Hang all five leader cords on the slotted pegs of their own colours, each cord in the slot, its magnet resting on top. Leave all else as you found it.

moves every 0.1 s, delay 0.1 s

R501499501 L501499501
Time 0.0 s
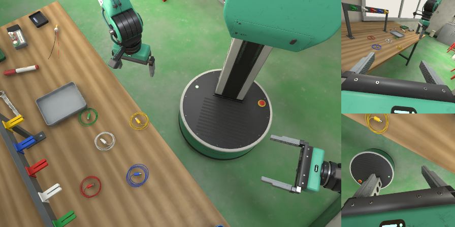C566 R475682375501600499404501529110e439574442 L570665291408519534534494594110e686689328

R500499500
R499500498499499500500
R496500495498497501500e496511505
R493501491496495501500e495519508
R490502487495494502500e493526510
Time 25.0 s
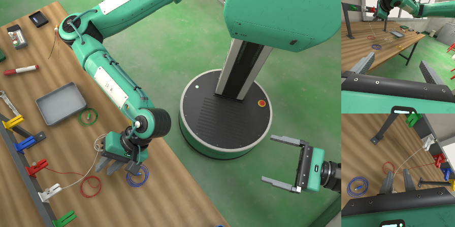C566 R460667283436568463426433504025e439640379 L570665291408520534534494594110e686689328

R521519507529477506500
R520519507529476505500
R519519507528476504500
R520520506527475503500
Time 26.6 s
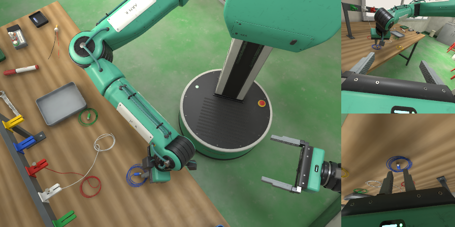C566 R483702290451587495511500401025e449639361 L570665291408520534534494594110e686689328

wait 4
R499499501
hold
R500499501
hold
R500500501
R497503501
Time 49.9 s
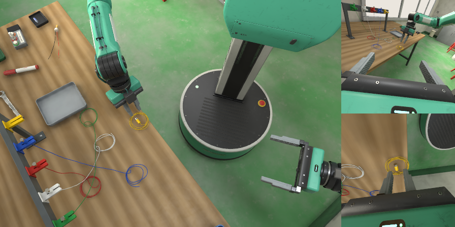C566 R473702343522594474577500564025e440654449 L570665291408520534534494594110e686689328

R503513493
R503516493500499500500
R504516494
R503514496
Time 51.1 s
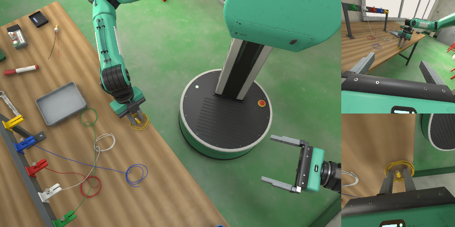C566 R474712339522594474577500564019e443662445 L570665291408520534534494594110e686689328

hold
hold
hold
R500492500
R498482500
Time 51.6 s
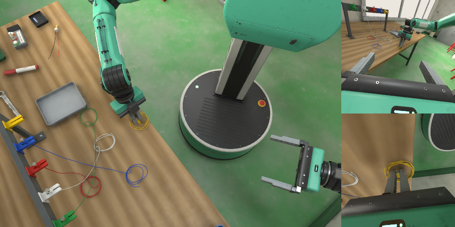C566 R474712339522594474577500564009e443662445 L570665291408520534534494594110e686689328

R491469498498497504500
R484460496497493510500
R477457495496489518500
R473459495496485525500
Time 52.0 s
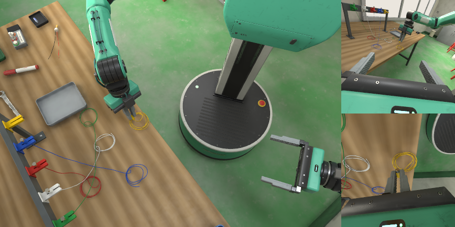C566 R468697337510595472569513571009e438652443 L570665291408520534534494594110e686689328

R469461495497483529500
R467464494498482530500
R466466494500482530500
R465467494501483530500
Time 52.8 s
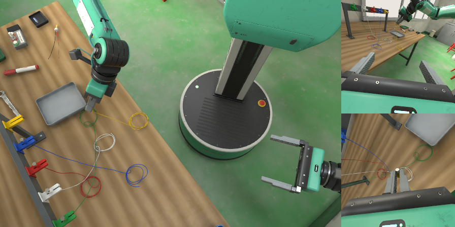C566 R440670332450579464503543590009e431635438 L570665291408520534534494594110e686689328

R460472494509487532500
R460474494510489531500
R458476493511491531500
R459479492511492529500
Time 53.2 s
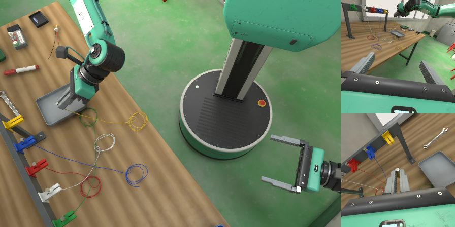C566 R422659329425555462470524592009e430631437 L570665291408520534534494594110e686689328

R461484490510494524500
R465488490507497516500
R475493491503499509500
R486498494
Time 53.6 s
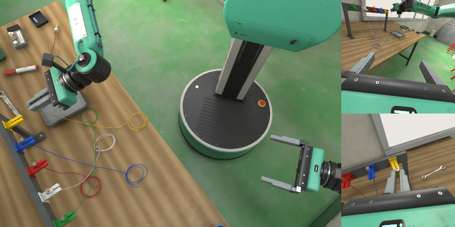C566 R405653324414534462460501592009e430632436 L570665291408520534534494594110e686689328

R495500497
R500499500500500500500
R502499501
hold
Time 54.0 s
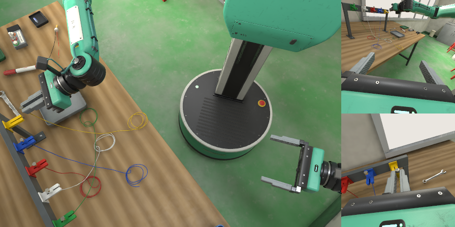C566 R403653323414533462460500592009e430634435 L570665291408520534534494594110e686689328

hold
hold
hold
R499501498
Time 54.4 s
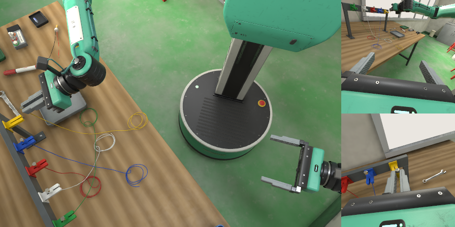C566 R403653323414533462460500592009e430634435 L570665291408520534534494594110e686689328

R496503496
R492504494500499500500
R490503492
R490501492500499501500
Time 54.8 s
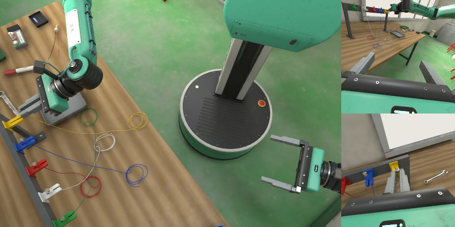C566 R400655320414533462459500591009e431636434 L570665291408520534534494594110e686689328

R491499493
R492499494
R494500495
R496500497
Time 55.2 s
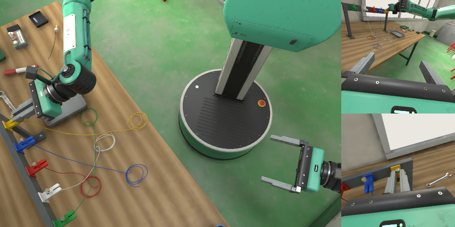C566 R396655317414533461459499591009e431639431 L570665291408520534534494594110e686689328

R499500499
hold
R502500501
hold
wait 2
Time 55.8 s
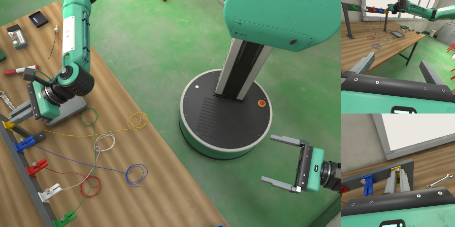C566 R395656316414532461459499591009e431640431 L570665291408520534534494594110e686689328

R502500501500500499516
hold
hold
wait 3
R507497503
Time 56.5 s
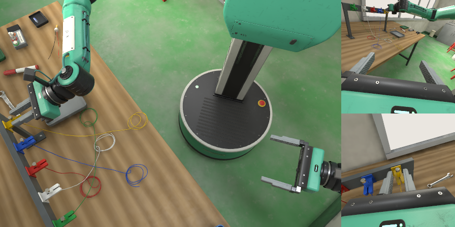C566 R395656316414533461459500591025e431640431 L570665291408520534534494594110e686689328

R516495506
R528490509503498496500
R537484511507495491521e497483504
R540477508512491485500e496480501
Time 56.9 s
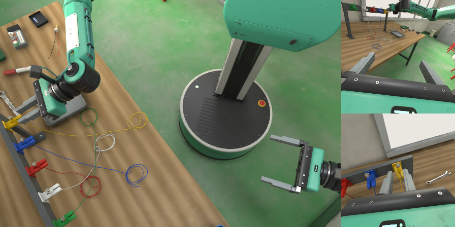C566 R401655318415536461458499591025e431638432 L570665291408520534534494594110e686689328

R540474503516488480530e496486494
R539472499516485477500e497495487
R539470497515483477522
R535472496511483480500
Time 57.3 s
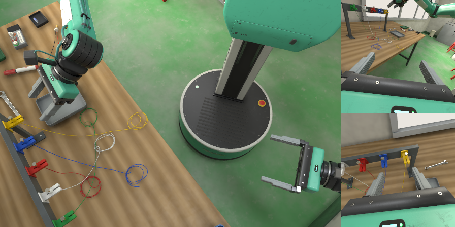C566 R418645320435564458442494581067e429631431 L570665291408520534534494594110e686689328

R530475496508486484522
R522482497505491490500
R514488498502496495500
R508494499
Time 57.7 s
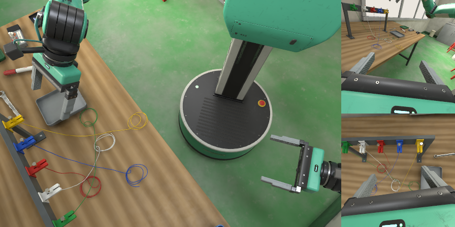C566 R430635319460581457426499568109e429634422 L570665291408520534534494594110e686689328

hold
hold
hold
hold
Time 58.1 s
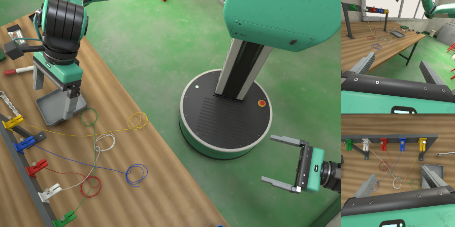C566 R432634319462582457426500567109e429634420 L570665291408520534534494594110e686689328

hold
hold
hold
hold
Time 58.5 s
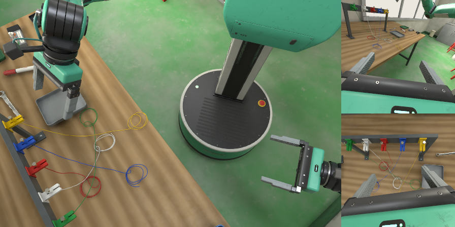C566 R432634319462582457426500567109e429634420 L570665291408520534534494594110e686689328

hold
hold
hold
hold
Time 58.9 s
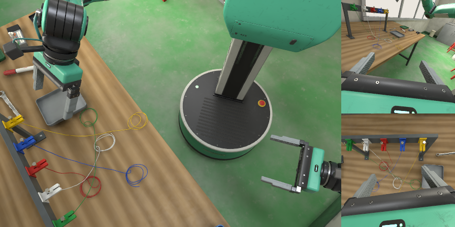C566 R432634319462582457426500567109e429634420 L570665291408520534534494594110e686689328

done
